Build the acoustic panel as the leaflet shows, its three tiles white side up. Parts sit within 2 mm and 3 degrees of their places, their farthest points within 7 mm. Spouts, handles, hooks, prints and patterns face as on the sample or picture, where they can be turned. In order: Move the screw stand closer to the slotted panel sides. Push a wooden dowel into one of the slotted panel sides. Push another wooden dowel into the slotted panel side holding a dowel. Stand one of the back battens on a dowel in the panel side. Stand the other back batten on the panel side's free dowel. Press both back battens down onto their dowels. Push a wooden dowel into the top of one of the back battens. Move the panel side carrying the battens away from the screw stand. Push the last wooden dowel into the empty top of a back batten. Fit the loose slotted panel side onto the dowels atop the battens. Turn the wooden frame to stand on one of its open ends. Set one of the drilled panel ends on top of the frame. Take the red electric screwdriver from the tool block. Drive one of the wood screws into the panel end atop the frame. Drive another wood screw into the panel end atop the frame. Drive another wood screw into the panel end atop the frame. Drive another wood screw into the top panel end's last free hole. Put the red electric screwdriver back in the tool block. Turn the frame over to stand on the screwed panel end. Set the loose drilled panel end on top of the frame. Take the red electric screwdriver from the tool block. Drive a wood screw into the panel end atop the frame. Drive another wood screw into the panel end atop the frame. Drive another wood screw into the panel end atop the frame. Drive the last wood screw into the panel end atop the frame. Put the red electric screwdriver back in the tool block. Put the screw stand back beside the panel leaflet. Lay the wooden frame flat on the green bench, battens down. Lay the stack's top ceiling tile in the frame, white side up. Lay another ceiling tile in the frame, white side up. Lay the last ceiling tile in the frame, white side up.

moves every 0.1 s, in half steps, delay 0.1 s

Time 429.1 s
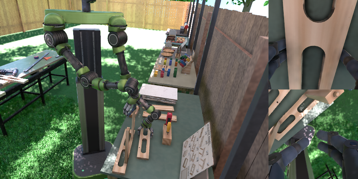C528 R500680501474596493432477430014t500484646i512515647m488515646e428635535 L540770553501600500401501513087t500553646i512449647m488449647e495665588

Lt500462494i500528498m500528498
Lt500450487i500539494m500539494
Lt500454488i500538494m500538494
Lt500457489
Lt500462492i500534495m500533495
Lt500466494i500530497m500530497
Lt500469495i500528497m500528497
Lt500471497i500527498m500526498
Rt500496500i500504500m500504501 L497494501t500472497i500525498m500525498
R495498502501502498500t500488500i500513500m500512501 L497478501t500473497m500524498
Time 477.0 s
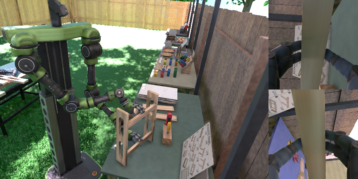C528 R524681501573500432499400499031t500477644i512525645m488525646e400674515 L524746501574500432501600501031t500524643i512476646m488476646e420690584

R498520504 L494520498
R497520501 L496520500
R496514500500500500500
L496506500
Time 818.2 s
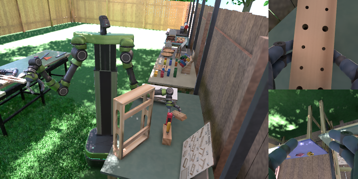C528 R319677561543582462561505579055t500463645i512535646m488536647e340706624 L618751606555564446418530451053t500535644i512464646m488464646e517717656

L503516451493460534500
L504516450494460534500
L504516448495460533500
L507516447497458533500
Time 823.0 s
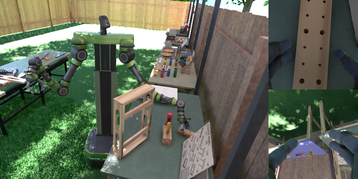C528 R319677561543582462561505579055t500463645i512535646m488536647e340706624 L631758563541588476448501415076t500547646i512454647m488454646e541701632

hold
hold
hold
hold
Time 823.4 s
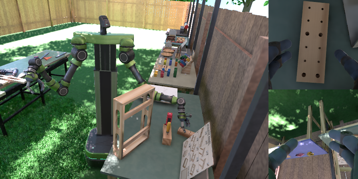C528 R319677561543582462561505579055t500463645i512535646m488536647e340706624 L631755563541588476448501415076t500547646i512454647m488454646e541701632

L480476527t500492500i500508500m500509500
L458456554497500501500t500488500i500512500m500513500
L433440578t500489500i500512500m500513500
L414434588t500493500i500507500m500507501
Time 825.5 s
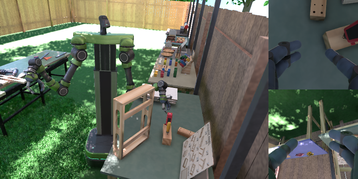C528 R320677559543582462560505580055t500463645i512535646m488536647e340706623 L590728593541588477450501414042t500530645i512471646m488471647e507719652

B500494535
B500492545
L499498502 B500491554
B500490562
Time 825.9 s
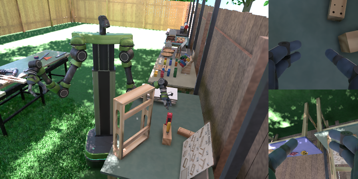C528 R332677546547582468550505587055t500463645i512535646m488536647e345706612 L596728613544588482460501408042t500530645i512471646m488471647e506719661

B500489568
B500488575
B500487579
B500487583
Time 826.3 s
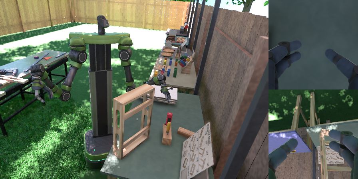C528 R357677528553582478531505595055t500463645i512535646m488536647e355706595 L601728647546588492480501402042t500530645i512471646m488471647e503719676

B501486585
B501486587
B500486586
B500487583
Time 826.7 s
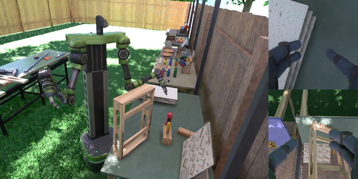C528 R389677513557582492507505600055t500463645i512535646m488536647e372706577 L598728688547588503504501400042t500530645i512471646m488471647e496719692

B500487580
B501487576
B500488570
B500490563
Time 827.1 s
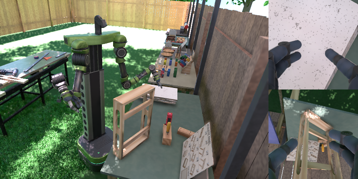C528 R424677506557582506483505598055t500463645i512535646m488536647e390706566 L585728726545588514528501404042t500530645i512471646m488471647e486719705

B500491555
B500493546
B500494536
B500496527
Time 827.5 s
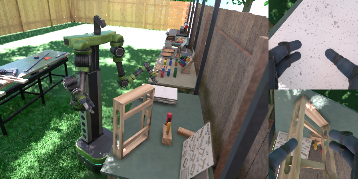C528 R441677506556582512472505596055t500463645i512535646m488536647e403706561 L576728743543588519539501408042t500530645i512471646m488471647e479719712

B500497516
hold
hold
hold
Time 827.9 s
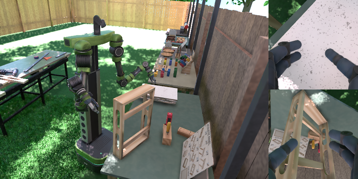C528 R445677507556582514469505595055t500463645i512535646m488536647e405706560 L573728747542588521541501409042t500530645i512471646m488471647e477719713

hold
R497500501506500496500t500502500i500499500m500498499 L498500499500502496500
R497500501513502490500t500505500i500496500m500495499 L499498497499506493500
R496502498523504481500m500495500 L500498489497510486500
R496504498531506476500t500505500i500496500m500495500 L500498478494512482500
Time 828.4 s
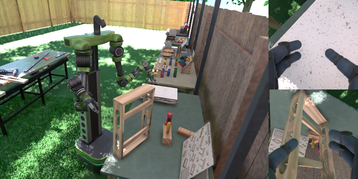C528 R445677507558580516470503595050t500466645i512533646m488533646e404706560 L573728747544587520540500408042t500530645i512471646m488471647e476719712

R498508499537506472500t500504499m500498500 L503498460490516476500
R500512500540506471500t500516496i500488498m500489498 L505496440488518476500
R502516501543506470500t500504500i500497500m500497500 L507496421487520475500
R502518501545508471500t500511497i500490498m500490498 L508494408487518475500
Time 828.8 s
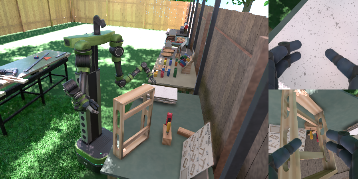C528 R446679507570565530472487595030t500478643i512525645m488525645e401707561 L575727738557582511531491405042t500530645i512471646m488471647e471720709

R502520501546508472500t500492502i500504501m500504501 L506496401486518477500
R503522503546508473500 L504494396488516478500
R505522504546508473500 L502494395487516479500
R505524504546508473500 L500494396487516479500
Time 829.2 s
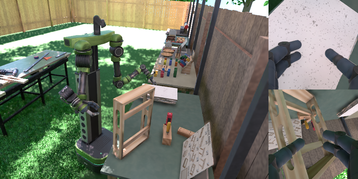C528 R446681507578548539473470591038t500472645i512527646m488527646e400709564 L576727725565576501522483404042t500530645i512471646m488471647e464721704

R507526505547508476500 L498496395489516480500
R507526505549508477500 L495494396489514480500
R507526505549508477500 L493496396491514481500
R507528505549508477500 L491496395490514483500
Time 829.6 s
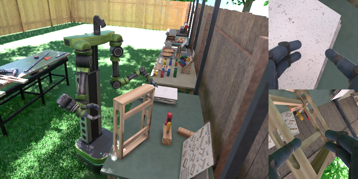C528 R448685507586524545471450582042t500470645i512529646m488529646e399711568 L576726706573568491511475404042t500530645i512471646m488471647e456721701

R508528506548508479500 L489496396490514483500
R508530506550508479500 L489494396491514481500
R510530506549508481500 L486496397491514481500
R508530506549508481500 L484494396491514481500
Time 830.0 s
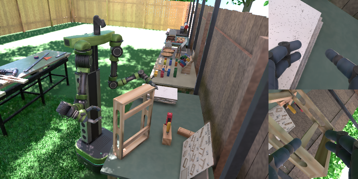C528 R449689508589505546468436570042t500470645i512529646m488529646e399713572 L575725692577561484503471404042t500530645i512471646m488471647e449720701

R510530506549508481500 L482496397491512481500
R510528506551508482500 L480496397492512482500
R510528506550508484500 L478496396492512482500
R510528506550506484500 L477496398493514480500
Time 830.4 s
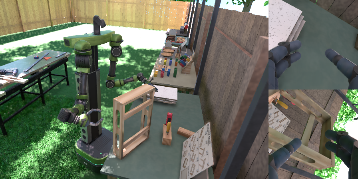C528 R451693508590485541464423553042t500470645i512529646m488529646e399715577 L573724676582553476494467406042t500530645i512471646m488471647e443719703

R510528506550506484500 L475496399493514480500
R511530509552506485500 L475496399493514480500
R511528509552506485500 L470496399493512480500
R511528509551506486500 L470496399494512478500
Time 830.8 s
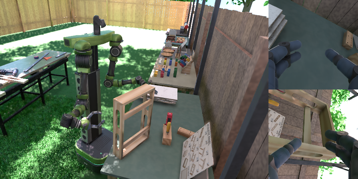C528 R453697509589468531458415532042t500470645i512529646m488529646e400717582 L569723660585543469484465408042t500530645i512471646m488471647e440718707

R510528508551506486500 L468496400496512479500
R510528506551506486500 L465496401496512479500
R512526507551504486500 L463498400496512479500
R512526507553504487500 L462498402496512479500
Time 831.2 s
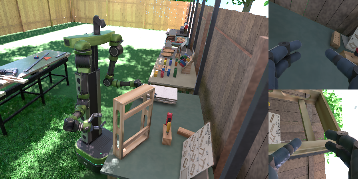C528 R454701509587455518453413510042t500470645i512529646m488529646e401718588 L565723644587533464475465410042t500530645i512471646m488471647e440718711

R511526509553504487500 L461498402497514477500
R511526509552504489500 L460496403497514477500
R511526509552504489500 L455496404497514477500
R512524507552504489500 L455496404497512477500
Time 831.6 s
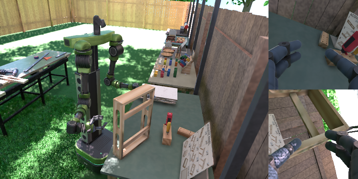C528 R456705510584446502447416487042t500470645i512529646m488529646e401719593 L559722629588522457466467412042t500530645i512471646m488471647e444718715

R512524507552502489500 L453496405497512475500
R512522507553502487500 L453496405497512475500
R512522507552502489500 L449498408497512475500
R513522505552502489500 L449498408498512473500
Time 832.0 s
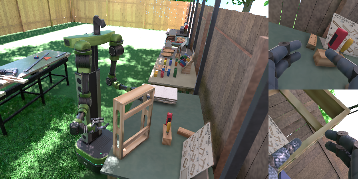C528 R458708510581443486442426466042t500470645i512529646m488529646e402720599 L552722614587510452457471415042t500530645i512471646m488471647e449719715

R513522505552502489500 L447498409498512473500
R513520505552502489500 L445496408500512474500
R513520505552502489500 L444496410501510472500
R513520505552500489500 L442496411501510472500
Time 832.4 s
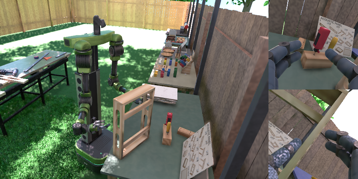C528 R460712510577445469438441449042t500470645i512529646m488529646e402721604 L545721600585498447448477418042t500530645i512471646m488471647e455720712

R514520503552500489500 L441498413499510471500
R514518503552500489500 L439496412499512471500
R514518502552500489500 L436496413500512470500
R516516502552500489500 L436494415500512470500
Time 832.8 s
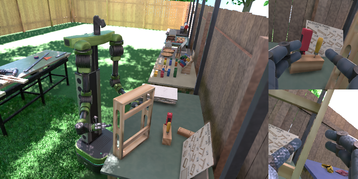C528 R462715510574451455435461435042t500470645i512529646m488529646e401721609 L536720586581486443441485421042t500530645i512471646m488471647e460721706

R518516499552500489500 L437496418501510470500
R520514498552500489500 L440496421501510470500
R525510493550498488500 L454492427502508475500
R529504488546498489500 L472490437500508478500
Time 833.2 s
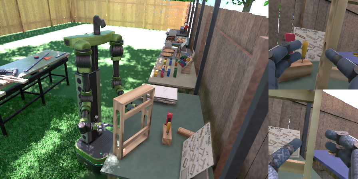C528 R465718509572461443433484427042t500470645i512529646m488529646e401721612 L527720573575474439436495424042t500530645i512471646m488471647e463721698

R534498480534498492500 L492488451
R537492474 L506490466
R528490479 L508490480
hold
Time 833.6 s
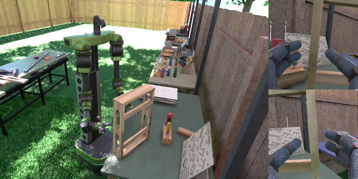C528 R470718506571469437434499425042t500470645i512529646m488529646e401721610 L525718565571469437433500425042t500530645i512471646m488471647e465720692

hold
hold
hold
hold
hold
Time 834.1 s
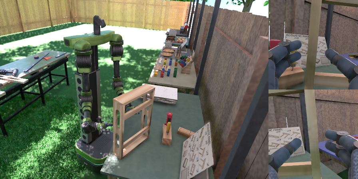C528 R472718504571469437434500425042t500470645i512529646m488529646e401721610 L526718564571469436433500426042t500530645i512471646m488471647e466720692

R500498500 L500500504
hold
hold
L500498504
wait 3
R510494491 L512494492
R523488481 L523488481
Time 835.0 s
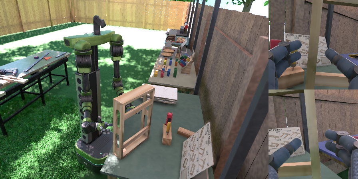C528 R472718504571469437434500425042t500470645i512529646m488529646e402721609 L526718565571469436433500426042t500530645i512471646m488471647e466720692

R534482471 L536482470
R541480463 L541480463
R546480463 L545478460
R546478463 L545478460
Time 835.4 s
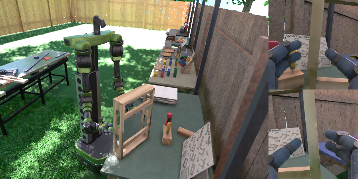C528 R478715499571469437434500425042t500470645i512529646m488529646e403720603 L532715559571469437433500426042t500530645i512471646m488471647e469719686

R542478467 L542480466
R534480471 L536482471
R523486481 L523488481
L513492490
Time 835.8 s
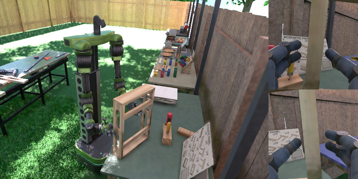C528 R483713494571469437434500425042t500470645i512529646m488529646e405720597 L538713554571469437433500426042t500530645i512471646m488471647e472717680

R505496498
hold
hold
hold
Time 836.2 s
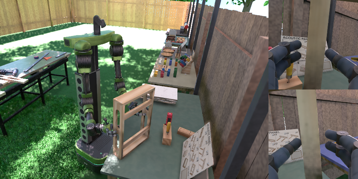C528 R484713493571469437434500425042t500470645i512529646m488529646e406720597 L538712553571469436433500426042t500530645i512471646m488471647e473717679

Rt500508500i500492500m500492500 Lt500492500i500508500m500509500
Rt500512500i500489500m500488500 Lt500489500i500512500m500513500
Rt500512500i500489500m500488500 Lt500488500i500512500m500513500
Rt500511500i500488500m500488500 Lt500488500i500512500m500511499
Rt500505498i500496499m500496499 Lt500490497i500508498m500509497
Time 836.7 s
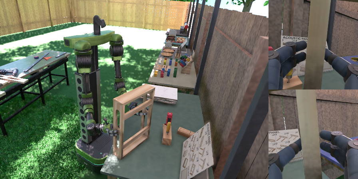C528 R484713493571469437434500425018t500482646i512517646m488517647e406720597 L538712553571469437433500426017t500518645i512483647m488484647e473717679

Rt500517492i500487495m500487495 Lt500477488i500518492m500520491
Rt500531481i500477488m500476487 Lt500465476i500528484m500530484
Rt500538473i500470483m500469482 Lt500463474i500530483m500532482
Rt500537475 Lt500463474i500531483m500533482
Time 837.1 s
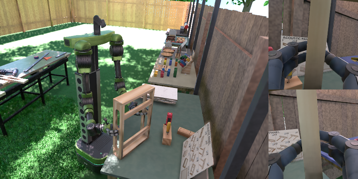C528 R484712493571469437433500425012t500485643i512515645m488515645e406720597 L538712553571469437433500425012t500515644i512486646m488486646e473717679

Rt500537475i500470484m500469483
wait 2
R497482503 L498482504
R497462503 L498462504
R497432503500500500500 L498434504500500500500
R497404503 L498404504
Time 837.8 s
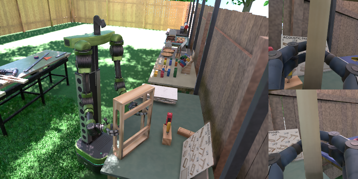C528 R484710493571470436433500425012t500486643i512515645m488515645e406720597 L538709553571470437433500425012t500515644i512486645m488486646e472717680

R498378504 L500380506
R498368506500500500500 L500370506500500500500
R502382505505498504500 L498384510505498504500
R507406505509496510500 L497408514509496510500
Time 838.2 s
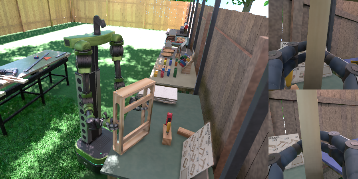C528 R484695493571470436433500426012t500486643i512515645m488515645e406720597 L538695553571470436433500425012t500515644i512486645m488486646e472717680

R513438512515492517500 L497438527515492517500
R521460524519490523500 L498458542519490523500
R529476540523488529500 L505476562523488527500
R539486557526486532500 L514486581526486532500
